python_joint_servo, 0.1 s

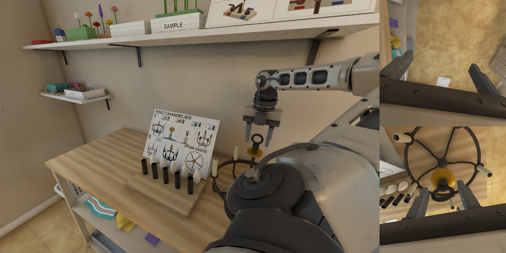R joints 53 141 -70 100 -64 81 56, 93 -615 1119, 0 0 -100, -100 6 0, 55. L joints 149 14 -119 76 -34 98 -130, 398 67 1327, 0 0 -100, 0 100 0, 110. Torso joints 478. Base. Head -62 24. Camera 83 -82 1386, 43 -81 -41, -88 -47 0
right.servo_j([0.932, 2.453, -1.229, 1.746, -1.113, 1.406, 0.972])
right.gripper.move(0.055)
left.servo_j([2.603, 0.244, -2.078, 1.318, -0.587, 1.712, -2.264])
left.gripper.move(0.110)
torso.move(0.478)
base.move(0.000, 0.000, 0.000)
head.move(-1.083, 0.418)

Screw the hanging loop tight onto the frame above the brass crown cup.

right.servo_j([1.028, 2.427, -1.227, 1.750, -1.184, 1.473, 0.509])
left.servo_j([2.603, 0.245, -2.079, 1.323, -0.588, 1.708, -2.262])
torso.move(0.480)
